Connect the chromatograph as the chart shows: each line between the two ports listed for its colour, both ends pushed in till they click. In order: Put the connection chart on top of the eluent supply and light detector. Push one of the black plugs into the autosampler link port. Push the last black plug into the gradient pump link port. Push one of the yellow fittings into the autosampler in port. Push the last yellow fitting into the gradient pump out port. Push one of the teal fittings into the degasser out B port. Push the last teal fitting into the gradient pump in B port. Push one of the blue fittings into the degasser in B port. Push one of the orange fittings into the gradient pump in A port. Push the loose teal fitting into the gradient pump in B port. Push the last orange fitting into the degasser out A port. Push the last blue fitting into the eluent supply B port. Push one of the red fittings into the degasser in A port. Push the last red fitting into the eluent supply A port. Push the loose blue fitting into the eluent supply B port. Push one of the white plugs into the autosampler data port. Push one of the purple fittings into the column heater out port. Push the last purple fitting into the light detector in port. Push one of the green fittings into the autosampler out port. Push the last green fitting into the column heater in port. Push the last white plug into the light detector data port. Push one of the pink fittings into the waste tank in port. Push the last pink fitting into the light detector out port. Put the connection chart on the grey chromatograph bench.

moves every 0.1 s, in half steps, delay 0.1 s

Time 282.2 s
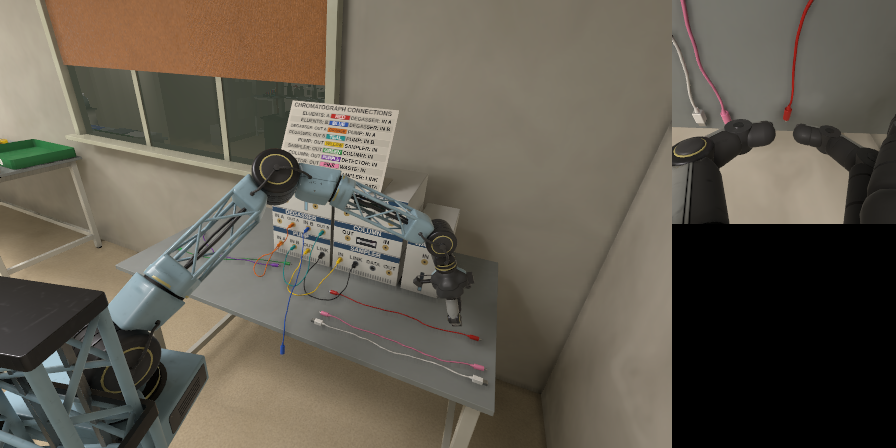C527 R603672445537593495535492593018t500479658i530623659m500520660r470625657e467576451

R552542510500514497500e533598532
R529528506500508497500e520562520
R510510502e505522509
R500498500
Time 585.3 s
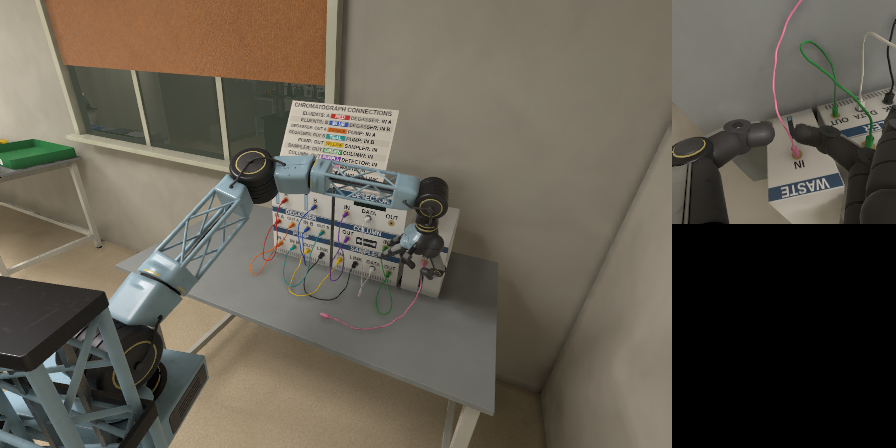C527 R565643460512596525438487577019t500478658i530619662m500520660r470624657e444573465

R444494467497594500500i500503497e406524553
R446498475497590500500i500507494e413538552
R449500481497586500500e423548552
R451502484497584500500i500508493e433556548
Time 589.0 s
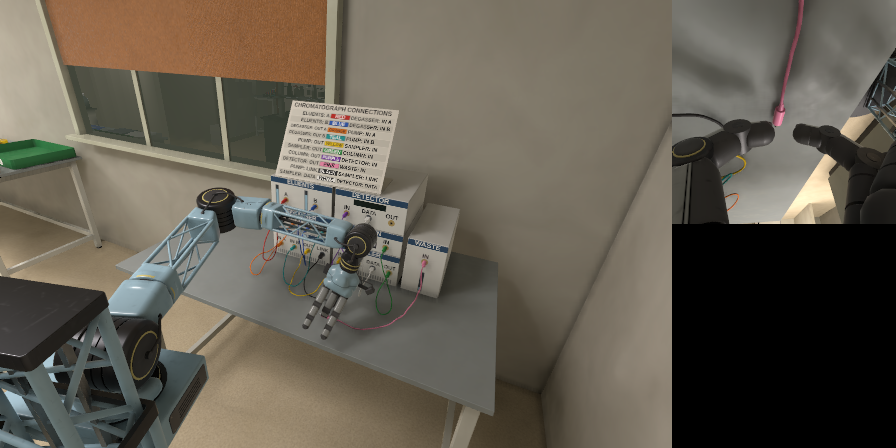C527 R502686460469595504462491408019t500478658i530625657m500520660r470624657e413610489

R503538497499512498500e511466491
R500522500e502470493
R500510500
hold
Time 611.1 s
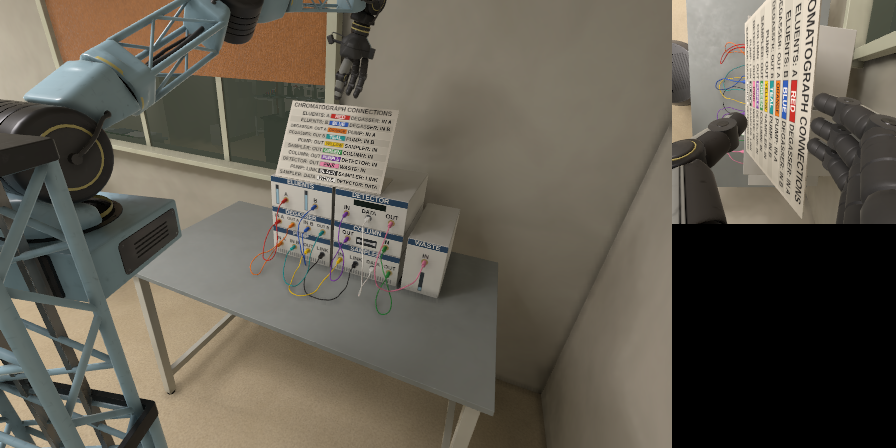C527 R510527563480597516537492592068t500447676i530538678m500539678r470538678e448484468

R512514526t500511500m500496500r500497500
R509510519t500512500
Rt500504500i500497500m500497500r500497500
R503502503501500502500i500499500m500499500r500500501
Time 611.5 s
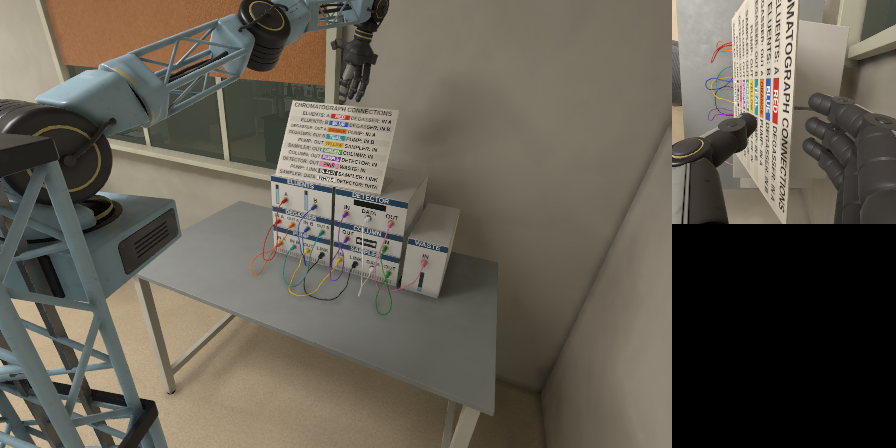C527 R512530568480596517537492592052t500460676i530535678m500535678r470535678e459494467

Rt500502500
R500500500t500506499i500498500m500498500r500498500
Rt500501500i500501500m500501500r500499500
R497504503t500502500i500501500m500501500
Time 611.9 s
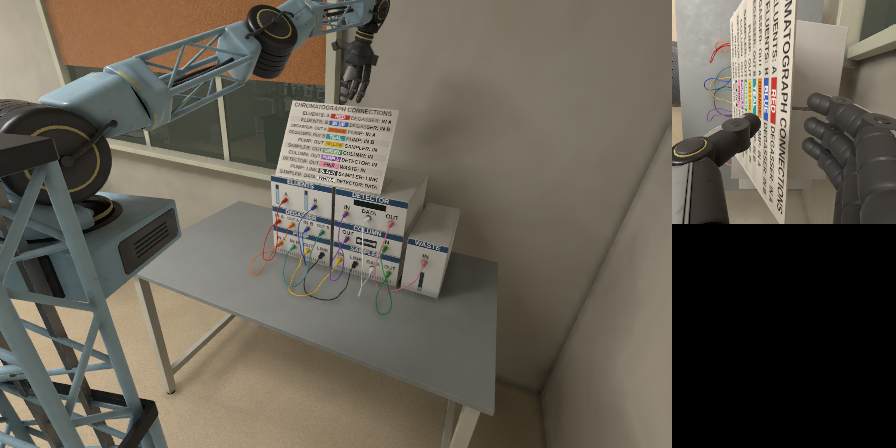C527 R512530568479596517538491592048t500462676i530533678m500533678r470534678e460495467

R493522504m500501500
R487540506500498500500
R478554506500498500500
R481564506e436484527
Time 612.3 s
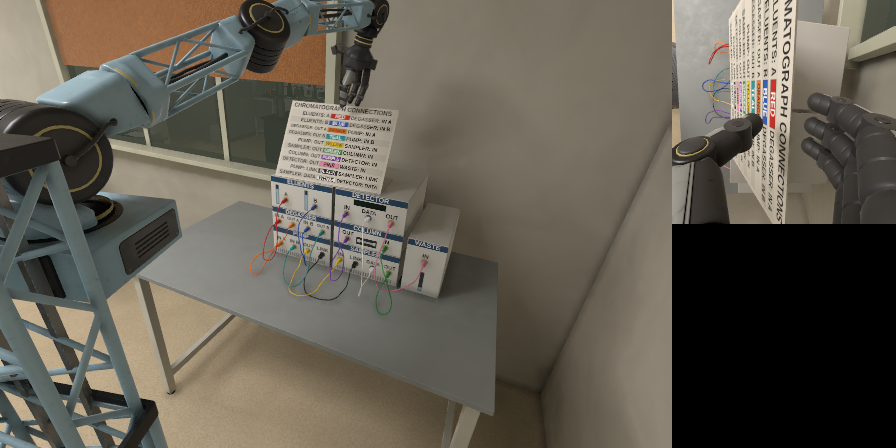C527 R510536569478596517537491593048t500463676i530534678m500534678r470534678e451490470

R486560505e449494524
R490546504
R493524501
hold
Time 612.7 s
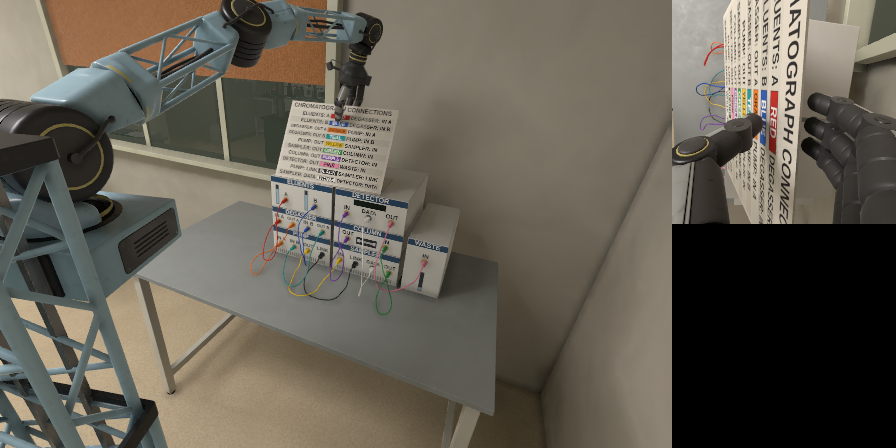C527 R507547570478596517537491593048t500463676i530535678m500534678r470534678e444490474

hold
hold
R498500501t500501500i500499500m500498500r500498500
Rt500505500i500495500m500495500r500494500
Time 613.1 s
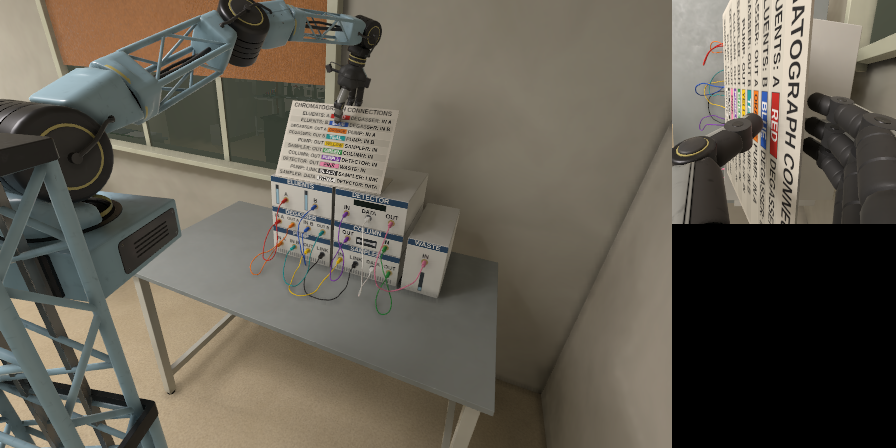C527 R507547570479596517537491593048t500463676i530535678m500534678r470534678e443490474

Rm500495500
Rt500505500i500495500m500495500r500494500
Rt500505500i500495500m500495500r500494500
Rt500505500i500495500m500495500r500494500
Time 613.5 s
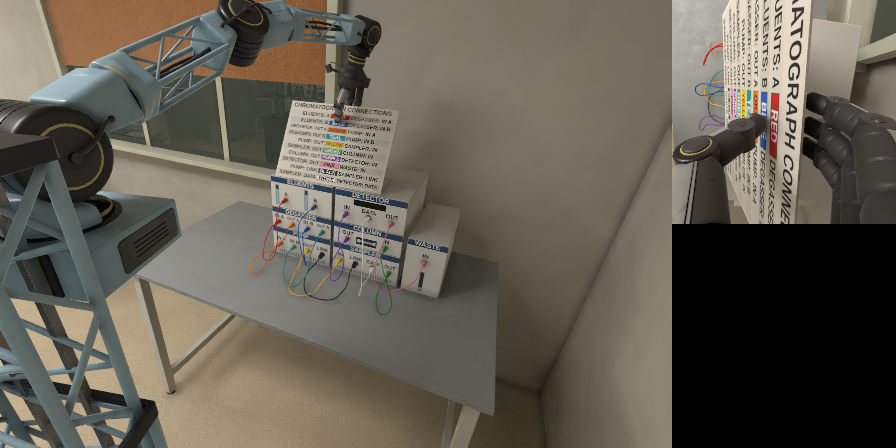C527 R507547570479596517537491593037t500468676i530529678m500529678r470527678e443490474

Rt500505500i500495500m500495500r500494500
Rt500505500i500495500m500495500r500494500
Rt500499500i500495500m500495500r500494500
Rt500499500i500495500m500495500r500494500
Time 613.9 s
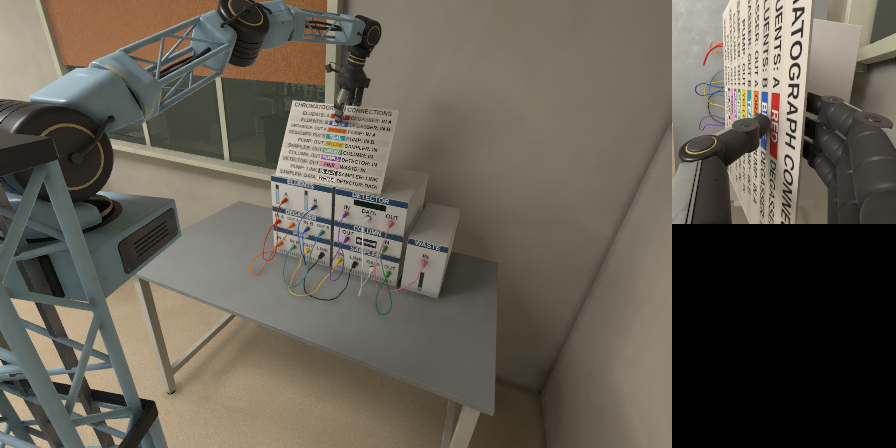C527 R507547570479596517537491593026t500473676i530523678m500523678r470520679e443490474

Ri500495500m500495500r500494500
Ri500495500m500495500r500494500
Ri500495500m500495500r500494500
Ri500495500m500495500r500494499
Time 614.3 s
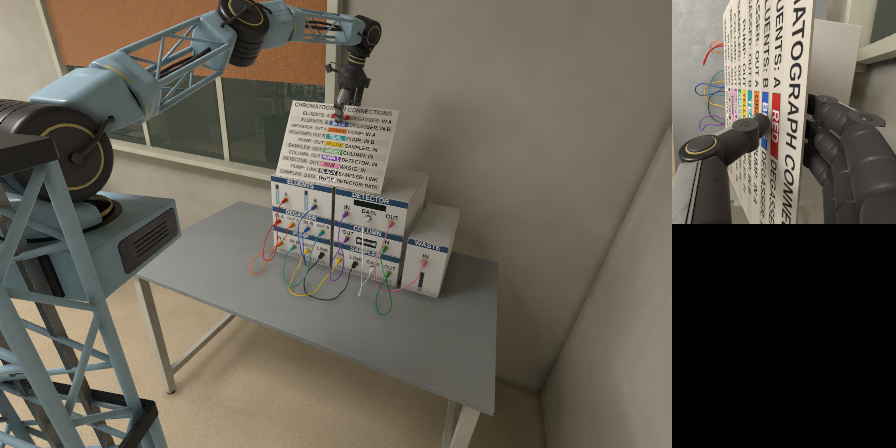C527 R507547570479596517537491593022t500472676i530517678m500517678r470513679e443490474

Ri500495500m500495500r500494499
Ri500495500m500494500
Ri500495500m500494500r500498500
Ri500495500m500495500
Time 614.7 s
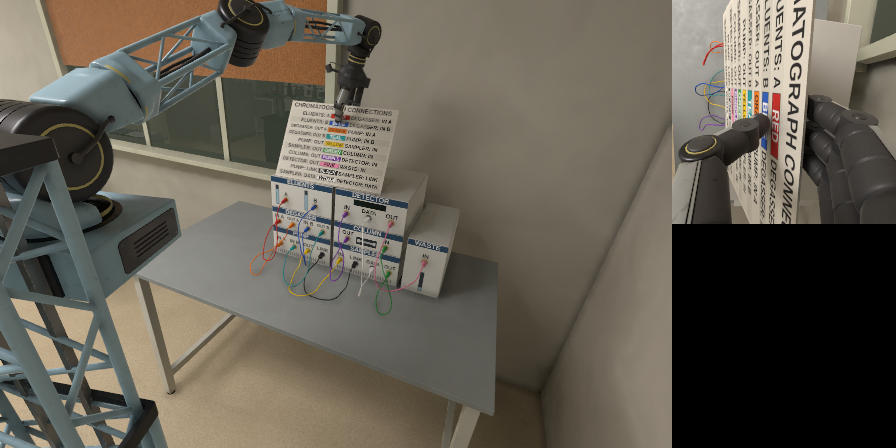C527 R507547570479596517537491593015t500472676i530511678m500510678r470507678e443490474

Rt500504499i500499499m500499499r500499500
Rt500512497i500496498m500496498r500495498
Rt500503500i500498500m500499500r500500501
Rt500503499i500498499m500498499r500499499
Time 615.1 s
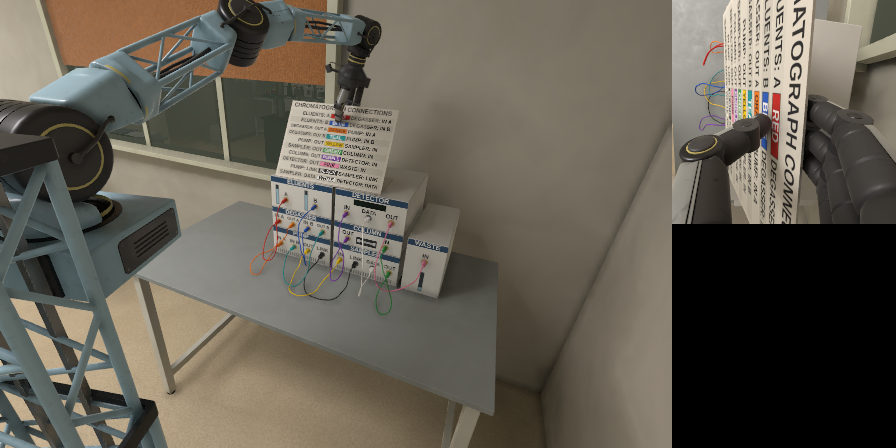C527 R507547570479596517537491593007t500476675i530508677m500506677r470504677e443490474

Ri500496499
Rt500504499i500494498m500496499r500497499
Rt500505499r500497500
Rt500506499i500494498
Rt500506498i500494498m500497499r500497499
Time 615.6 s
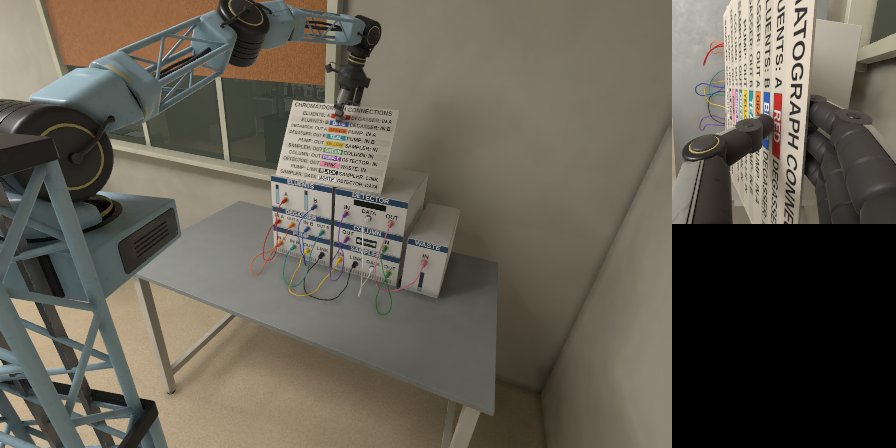C527 R507547570479596517537491593004t500477675i530508678m500504677r470502677e443490474

R499498498t500507498i500493497m500496499
R494492487496500501500t500508497i500492497r500497499
R488482471491500505500t500509497m500495498
R481470448485500508500t500509497i500491497m500494498r500497499
